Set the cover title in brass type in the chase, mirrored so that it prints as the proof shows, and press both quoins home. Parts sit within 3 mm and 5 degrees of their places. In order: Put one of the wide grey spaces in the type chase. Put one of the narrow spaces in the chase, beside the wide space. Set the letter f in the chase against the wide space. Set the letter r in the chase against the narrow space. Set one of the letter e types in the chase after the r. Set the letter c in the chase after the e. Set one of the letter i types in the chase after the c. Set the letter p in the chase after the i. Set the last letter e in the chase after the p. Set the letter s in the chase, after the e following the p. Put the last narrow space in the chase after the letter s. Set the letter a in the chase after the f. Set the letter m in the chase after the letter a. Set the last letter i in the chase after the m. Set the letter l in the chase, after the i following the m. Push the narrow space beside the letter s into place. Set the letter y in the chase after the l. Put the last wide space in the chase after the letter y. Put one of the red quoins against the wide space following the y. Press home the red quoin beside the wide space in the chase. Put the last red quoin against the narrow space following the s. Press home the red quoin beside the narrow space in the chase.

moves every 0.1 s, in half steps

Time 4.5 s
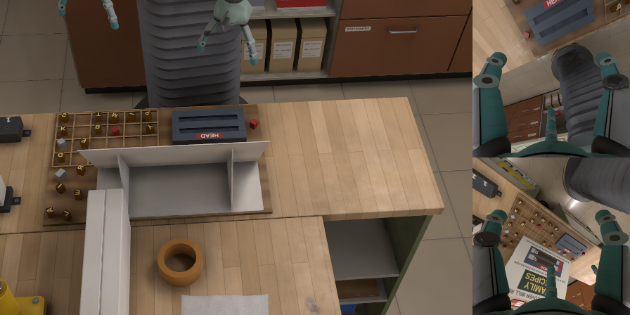C551 R418754576500600500598500519142t500418647i571541647m429541647e355719596 L503776571500600500402500481142t500582647i571459647m429459647e565720604

R502498503t500501500i499500500m501500500 L502498503
R508510494500488500500t500509500i492496500m508496500
R516528478500468500500t500512500i490494500m510494500
R529552458500440500500t500511500i491494500m509494500
R538574441500416500500t500508499i491495499m509495499
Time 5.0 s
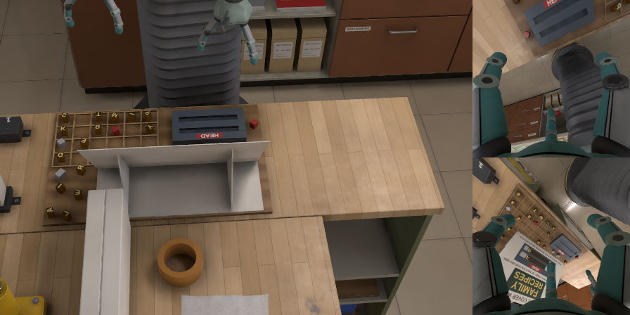C551 R420759572500600500592500540122t500431647i560534647m440534647e357721594 L503776571500600500402500481142t500582647i571459647m429459647e565720604

R546588428498400501500t500506500i491495500m509495500 L501498502
R549596423497392500500t500505500i491495500m509495500
R549598423497392500500t500506500i490494500m510494500
R548596424499392498500t500507500i490494500m510494500
R542586433500404500500t500508500i490494500m510494500
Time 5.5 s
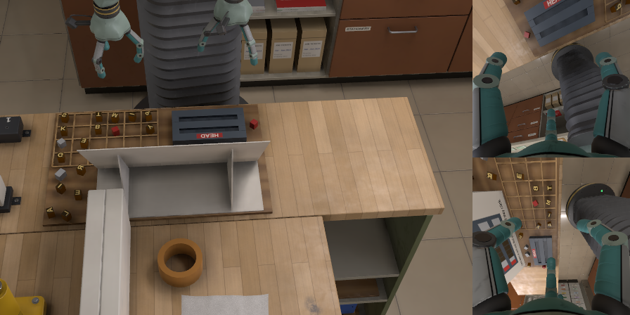C551 R430780555500600501538499592092t500441647i545526647m455526647e365728584 L503776571500600500402500481142t500582647i571459647m429459647e565720604

R535570443497420500500t500508500i490494500m510494500
R523546465497446500500t500508500i490494500m510494500
R514522482t500508500i490494500m510494500
Rt500509500i489494500m511494500
Rt500512500i489494500m511494500
